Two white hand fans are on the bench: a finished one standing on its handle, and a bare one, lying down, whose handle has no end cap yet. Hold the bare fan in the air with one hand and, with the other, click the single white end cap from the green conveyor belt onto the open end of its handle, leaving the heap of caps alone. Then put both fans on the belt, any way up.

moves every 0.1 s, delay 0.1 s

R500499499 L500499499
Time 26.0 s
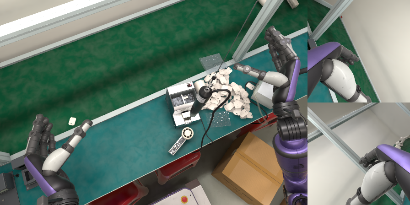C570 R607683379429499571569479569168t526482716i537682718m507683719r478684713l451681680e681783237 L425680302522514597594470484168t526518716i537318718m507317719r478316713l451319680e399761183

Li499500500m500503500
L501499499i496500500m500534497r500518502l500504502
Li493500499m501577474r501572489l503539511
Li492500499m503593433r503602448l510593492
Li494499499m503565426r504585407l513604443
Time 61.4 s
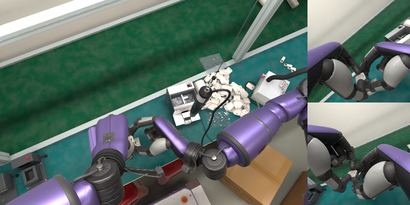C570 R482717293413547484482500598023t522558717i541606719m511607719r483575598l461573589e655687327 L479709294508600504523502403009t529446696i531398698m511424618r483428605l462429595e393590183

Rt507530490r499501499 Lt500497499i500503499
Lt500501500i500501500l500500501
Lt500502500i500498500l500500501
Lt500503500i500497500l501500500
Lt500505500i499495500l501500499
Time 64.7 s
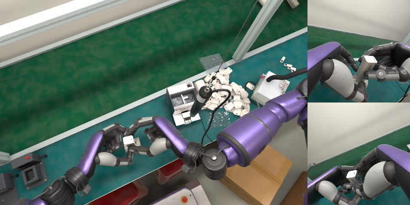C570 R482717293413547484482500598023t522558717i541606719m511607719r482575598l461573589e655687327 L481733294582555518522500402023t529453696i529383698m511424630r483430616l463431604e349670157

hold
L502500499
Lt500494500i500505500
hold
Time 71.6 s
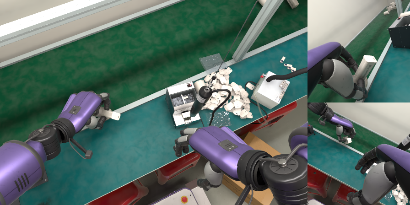C570 R540686267485596479455513589092t526523717i542641719m511641719r482570616l463568604e677612304 L448736331520597517473522406009t530443695i531395698m511421610r482425598l461427589e389602193

R551489504499511487500e514497489 L496502521506505515500
R551492512498514489500 L496501522506505515500
R550498521496516492500 L497501522505505515500
R544506532495515496500 L497502522505505514500
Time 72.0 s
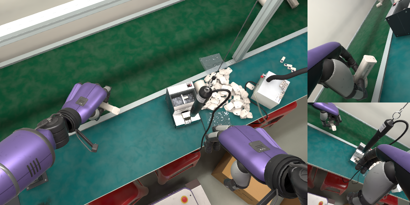C570 R563682269494598480475518595092t526523717i542641719m511641719r482570616l463568604e688609296 L445737341499597523460521411009t530443695i531395698m511421610r482425598l461427589e397601201

R535513541495514501500 L497502522506506514500
R525518547497511504500e537548498 L496503521506506515500
R519520549500508506500e535548494 L496502520506506515500e507521525
R515520549503504509500e533548491 L497502520506506514500e504524523
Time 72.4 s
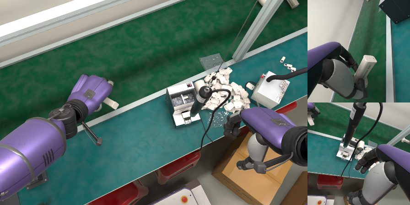C570 R577686286487596474494526596092t526523717i542641719m511641719r482570616l463568604e708627293 L441738351480593530448515416009t530443695i531395698m511421610r482425598l461427589e404601208

R511520550505502511500e533549486 L496505520505506514500e500528523
R508520551507500512500e531547483 L495508521505506513500e495534522
R506520551509498513500e529544480 L496513519505505512500e492540522
R504518551509497513500 L497515515505505510500e487543520
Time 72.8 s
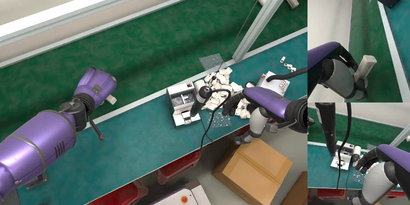C570 R580695307473593474490524597092t526523717i542641719m511641719r482570616l463568604e724648285 L438740361463585537438507422009t530443695i531395698m511421610r482425598l461427589e406607214

R503517551509496514500 L497515511504504508500e483544516
R502518552509495514500 L497514508504503506500e481543512
R501519552509495514500 L498516505503503504500e483544512
R500519550508496513500 L500515505502503503500e483544510
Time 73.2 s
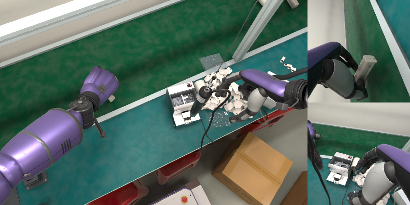C570 R579702330459588478475513596092t526523717i542641719m511641719r482570616l463568604e734663276 L435746368454578543433501426009t530443695i531395698m511421610r482425598l461427589e402619219

R499518546506497511500 L498515504502502503500e487541510
R500515536505499508500 L498512504502502503500e492534509
R501511525504501506500 L500510502502502502500e495530509
R501505512 L501505500
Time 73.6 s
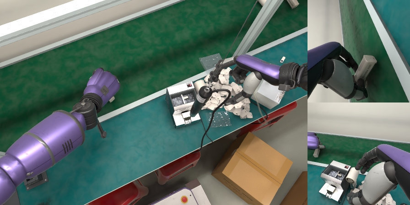C570 R577709349449583477463504593092t526523717i542641719m511641719r482570616l463568604e735667274 L434752371451574546431499428009t530443695i531395698m511421610r482425598l461427589e395632221

R502502503
hold
hold
hold
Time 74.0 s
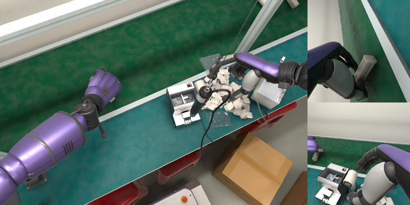C570 R577711352446582479465500594092t526523717i542641719m511641719r482570616l463568604e736668273 L434753371451573547430499428009t530443695i531395698m511421610r482425598l461427589e394635221

R500500500t500501500i500499500 Li503518492
R497501503t500503500m500499500 Lt501491497i501509496e504509507
R493504506t501511500i499495500m500495499r500500497l501501497 Lt500501500i500501500l500500501e502513507
R489508510t500502500i500499500m500499500r500500499l500501500 L500500499t500502500i500499500l500500501e501514506
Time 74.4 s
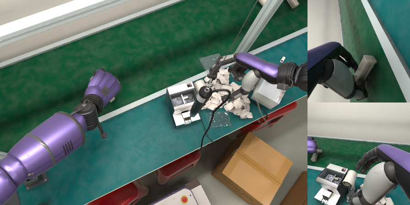C570 R576711353446582480466500594091t526524717i542640719m511641719r482570616l463568604e735668274 L434753371451573547430499428009t530443695i531395698m511421610r482425598l461427589e393636221

R488510512500501500500t501510500i500494500m500495500r500500497l500501498 Lt500502500i500497500l501500500e502514507
R488510511t500497501i500499501m500499501r500500502l500500502 Lt500503500i500496499l501500500
R488509508t500497500 L501497498t499508500i498490500m500502506r500503504l501502503
R489511504i500502500r500500502 L505492493t498512507i496484510m500501510r500502505l501502505
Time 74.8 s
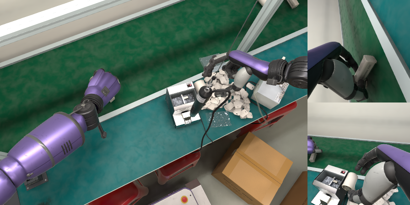C570 R571716358447582479465501594078t527532718i541635719m511636719r482570614l462569603e731666280 L434753371451573547430499428014t530447695i531391698m511421610r482424598l461427589e391639220

R491511501 L509486489t497512513i497490510m500501510r500503511l502503509
R493509498 L514478484t494509512i498494508m499500511r501501508l500501504
R494508497 L515473479t495508507i499497503m499501509r501500506l500500503
R494509497 L513470473t498503501i499497502m500501507r500500504l501500503
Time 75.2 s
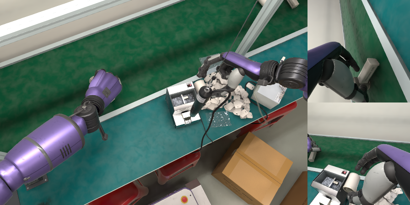C570 R567720360447582479465501594085t526527717i541637719m511637719r482570616l462569604e728665283 L437749369451573548430500428034t527460706i527377707m511423620r482428607l462430597e390635217

R495509496 L507470468t499500499r499500504l501500503
R494508496 L501472466t502499499m500500502l501500503e499475485
R494507496 L498476468t502498499r500501502l500500503
R495507497 L497484475r500501502
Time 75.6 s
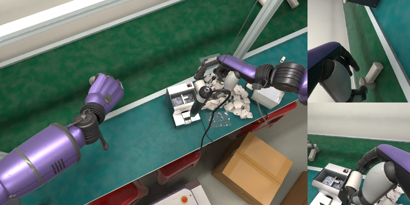C570 R564725359446582480466500594085t526527717i541637719m511637719r482570616l462569604e727666285 L441734355452572549430501429038t524463709i526374710m511424629r482428613l462430601e385626208

R496506498 L497491483t501500500r500501502l501501502
L499496491r500501501
Ll501501501
hold
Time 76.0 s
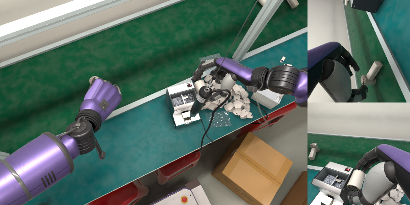C570 R562728358446582480466500594085t526527717i541637719m511637719r482570616l462569604e726666286 L440729348452573549430501429037t526462709i526374710m511424630r482429615l462431603e383621202

hold
hold
hold
hold
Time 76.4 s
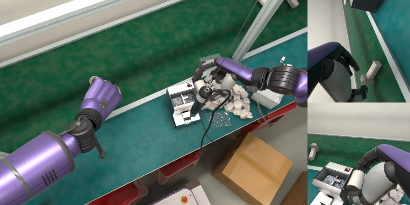C570 R562728358446582481466500594085t526527717i541637719m511637719r482570616l462569604e726666286 L440729348451573547430500428038t526463709i526374710m511424630r483430616l463431604e384620202

hold
hold
hold
hold
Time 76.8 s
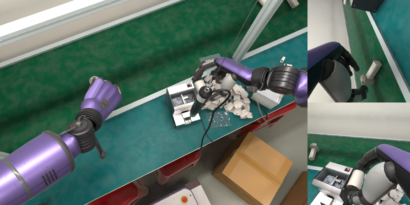C570 R562728358446582481466500594085t526527717i541637719m511637719r482570616l462569604e726666286 L440729348451573547430499428038t526463709i526374710m511424630r483430616l463431604e384620203

Rt500505500i500495500m500495500
hold
Rt500505500i500495500m500495500
Rt500504500i500495500m500495500
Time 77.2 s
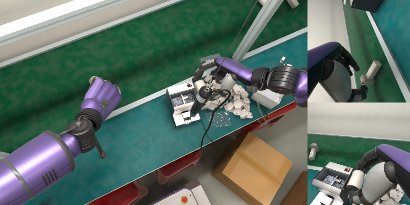C570 R562728358446582481466500594077t527530717i541633719m511633719r482570616l462569604e726666286 L440729348451573547430499428038t526463709i526374710m511424630r483430616l463431604e384620203

Ri500495500m500495500
Rt500503500i500495500m500495500
Rt500503500i500495500m500495500 L500499499
Rt500504500i500495500m500495500
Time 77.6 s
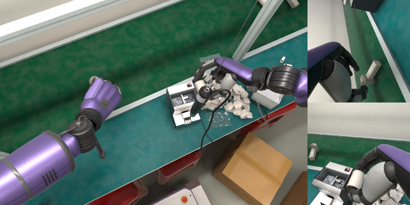C570 R562728358446582481466500594068t527534717i541628719m511627719r482570616l462569604e726666286 L440729348451573547430499428038t526463709i526374710m511424630r483430616l463431604e384620203

Ri500498499m500498499r500500499
Rt501517497i499493498m500493497r500501496l501500496
Rt502529494i499488497m500488496r500500495l501501495
Rt502532493i499485497m500486496r500500495l502501495
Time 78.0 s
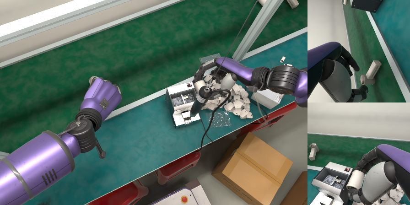C570 R562728358446582481466500594064t527535717i541625719m511625719r483571614l462569603e726666286 L440729348451573547430499428038t526463709i526374710m511424630r483430616l463431604e384620203

R501494499t502532493i499484497m500484495r500500495l501501496
R503486500r500501495l501501496
R504478501i498484497r500501495l501501496
R505474502r500501495l500501496
